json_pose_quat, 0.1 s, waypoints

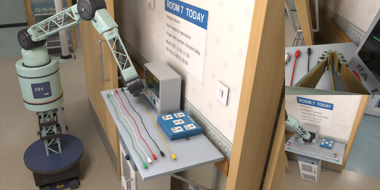R 461 606 28, -82 29 -50, 34 94 0, 12. Camera 2124 82 883, -84 28 -46, 33 94 -2
{"arm": {"position": [0.461, 0.606, 0.028], "rotation": [0.494, -0.150, -0.852, -0.085], "gripper": 0.012}}

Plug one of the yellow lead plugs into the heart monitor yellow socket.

{"arm": {"position": [0.464, 0.599, 0.038], "rotation": [0.489, -0.151, -0.855, -0.085], "gripper": 0.000}}
